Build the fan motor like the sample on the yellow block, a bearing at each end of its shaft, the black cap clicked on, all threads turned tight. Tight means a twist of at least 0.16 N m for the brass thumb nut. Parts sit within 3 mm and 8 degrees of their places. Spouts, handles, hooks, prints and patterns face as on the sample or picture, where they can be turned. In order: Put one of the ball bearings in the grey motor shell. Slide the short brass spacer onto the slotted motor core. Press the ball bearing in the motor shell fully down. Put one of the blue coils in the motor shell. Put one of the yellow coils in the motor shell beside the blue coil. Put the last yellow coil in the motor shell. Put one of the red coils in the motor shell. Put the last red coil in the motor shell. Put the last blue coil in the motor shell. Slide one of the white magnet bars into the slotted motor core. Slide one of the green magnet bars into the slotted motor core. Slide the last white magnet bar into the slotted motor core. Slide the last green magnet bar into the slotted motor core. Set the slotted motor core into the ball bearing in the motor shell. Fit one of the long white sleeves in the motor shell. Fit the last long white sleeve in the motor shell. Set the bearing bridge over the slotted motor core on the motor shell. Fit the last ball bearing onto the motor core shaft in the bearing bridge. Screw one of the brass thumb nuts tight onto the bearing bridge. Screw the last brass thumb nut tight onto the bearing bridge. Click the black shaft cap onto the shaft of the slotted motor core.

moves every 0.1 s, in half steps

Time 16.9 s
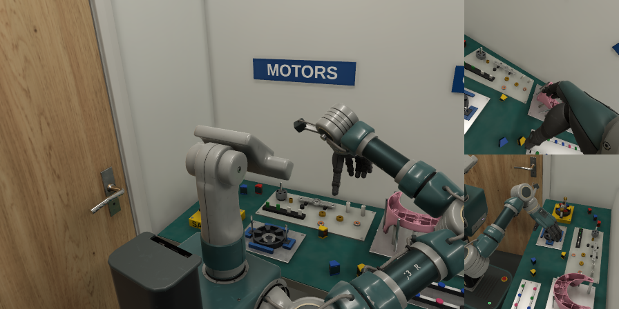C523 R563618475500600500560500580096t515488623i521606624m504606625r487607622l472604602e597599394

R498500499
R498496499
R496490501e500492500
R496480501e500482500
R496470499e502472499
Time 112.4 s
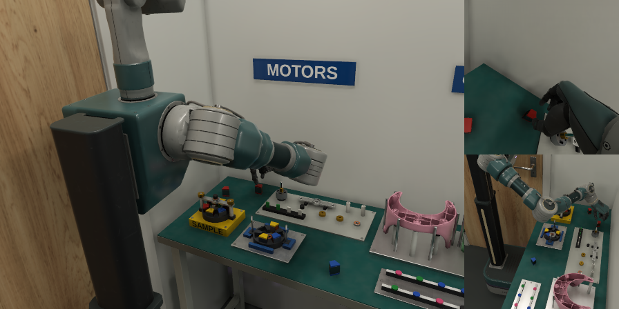C523 R510664574502600504552496585018t515524624i515570625m506543574r490540566l478539559e538605478

R496522501
R496528501
R498526499
R498522499
R496514499
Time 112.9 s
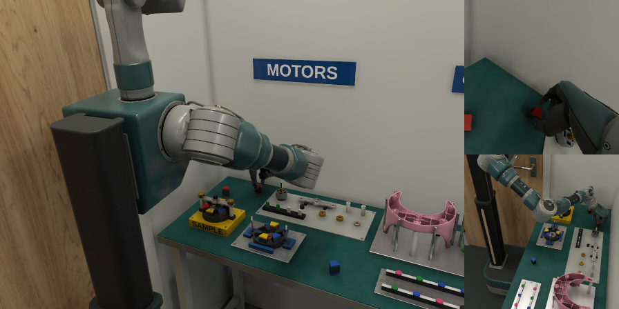C523 R510671574502600503551496586018t515524624i515570625m506543574r490540566l478539559e535608478

R496508499
hold
hold
hold
Rt500505500i500495500
hold
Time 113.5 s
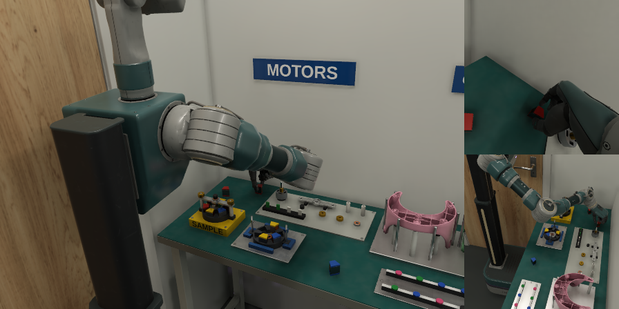C523 R510672574502600503551496586015t515526625i515568626m506543574r490540566l478539559e535608478

Rt500505500i500495500
Rt500505500i500495500
Rt500504500i500495500
Rt500505500i501495500
Rt500503499i500497499
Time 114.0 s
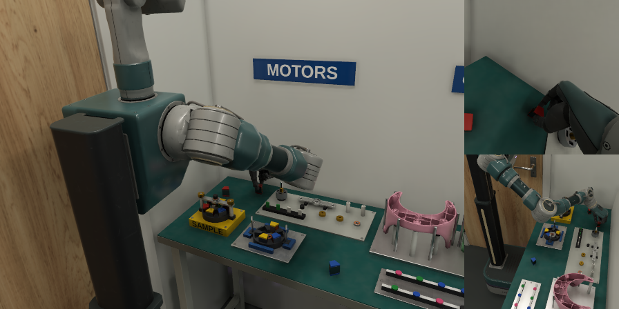C523 R510672574503600503551496586007t515530625i516562626m506543574r490540566l478539559e535608478

Rt500509497i501491497m500500498r500500498l501500499
Rt501515495i502485495m500500497r500500497l501500497
R498500499t502517494i503483494
R497488490500502500500t502517495i503483494m500500497r500500497
R496468476500506500500m500500497r500500497l501500498
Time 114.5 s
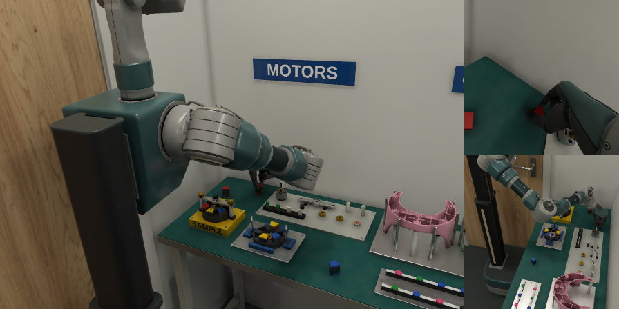C523 R510671573502600503552496585005t515532624i516561625m507544571r490540563l479539556e535608478

R496448460500514500500m500500497l501501498
R495434443500520500500m500500497r500500497l500500498e530484480
R494426429500526500500m500500497l500500498e529484478
R492424423498530501500m500500497r500501497l500500498e525488479
R490434416498534501500e518496481
